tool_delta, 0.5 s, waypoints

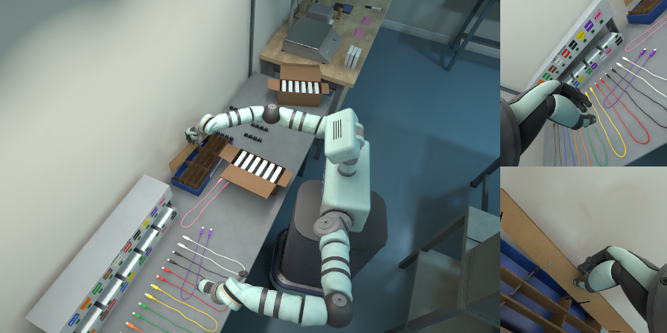R -242 1205 999, -4 100 2, -87 -4 50, 0, tips 13 33 104, 20 45 105, 6 44 106. L -102 1126 279, 0 100 0, 93 0 -37, 13, tips 13 -27 105, 20 -53 105, 6 -53 106. Base. Camera 1348, 3 81 58, 100 -3 0

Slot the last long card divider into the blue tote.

R513501502499500500500t501509497i499497499m499495498 L501500500500500500501t500500500m500500500 B500500500
